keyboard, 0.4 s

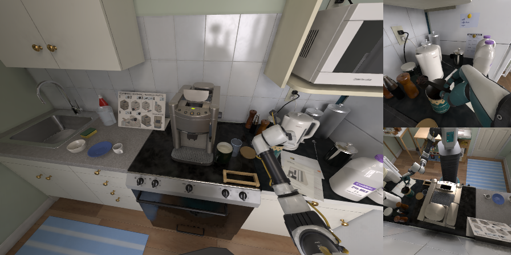R 467 458 524, 14 75 65, 99 -11 -8, 3, tips 18 34 124, 16 57 125, 6 45 63, -10 43 56, -22 42 51. Base. Camera 1574, 0 60 80, 100 0 0

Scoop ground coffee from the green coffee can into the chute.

> a78 r17 w22 k8 q9 x3
